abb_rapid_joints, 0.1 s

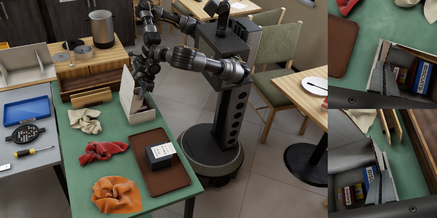R joints 116 16 -114 118 -70 -20 11, 567 -127 182, 58 1 -82, 0 -100 -1, 2. L joints 119 9 -115 106 -68 -1 11, 568 91 188, 40 3 -92, 12 -99 1, 2. Torso joints 635. Base. Camera 833 1302 1202, -24 -71 -67, -95 32 0
T_ROB_R: MoveAbsJ [116.5,16.5,-113.6,118.5,-70.1,-19.9,10.9], vmax, fine, tool0;
T_ROB_R: g_MoveTo 1.8;
T_ROB_L: MoveAbsJ [119.2,9.5,-114.5,105.5,-67.8,-0.5,11.3], vmax, fine, tool0;
T_ROB_L: g_MoveTo 1.8;
Set_torso [635.1];
Set_base [0.0,0.0,0.0];

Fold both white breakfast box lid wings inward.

T_ROB_R: MoveAbsJ [116.7,10.8,-121.8,128.5,-71.8,-36.9,26.4], vmax, fine, tool0;
T_ROB_R: g_MoveTo 0.4;
T_ROB_L: MoveAbsJ [119.0,6.7,-116.8,116.9,-69.8,-15.5,23.5], vmax, fine, tool0;
T_ROB_L: g_MoveTo 0.0;
